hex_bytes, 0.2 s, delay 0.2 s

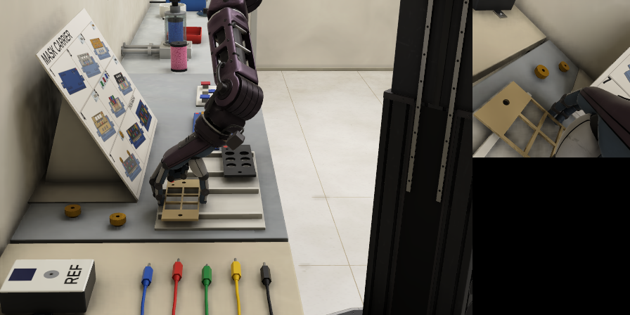R -88 502 1022, 1 100 0, -100 1 -3, 57, tips 13 5 104, 20 74 105, 5 74 105, -8 34 53, -18 33 48. Base. Camera 522, 0 38 92, 100 -1 0

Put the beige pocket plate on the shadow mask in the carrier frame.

7F97ED7FF80080080079C800800800800800800800800800800800800800800800800800800
